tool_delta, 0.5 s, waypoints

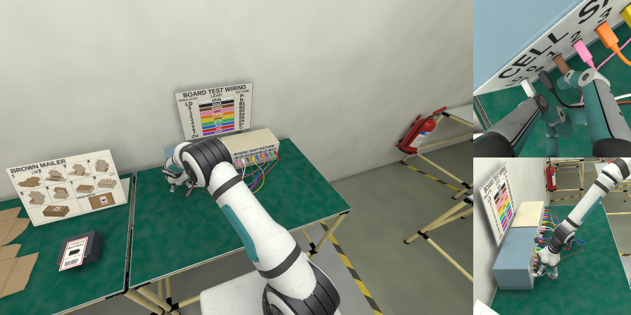R -313 797 678, -16 87 47, 28 50 -82, 39, tips 0 28 100, 22 -4 143, 16 22 109, -16 22 108, -24 -2 141. Base. Camera 1731, 0 68 73, 100 0 0

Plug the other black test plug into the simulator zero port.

R499500500500500500501t500501500i486502497m500500500r500500500l512497501 B500500500
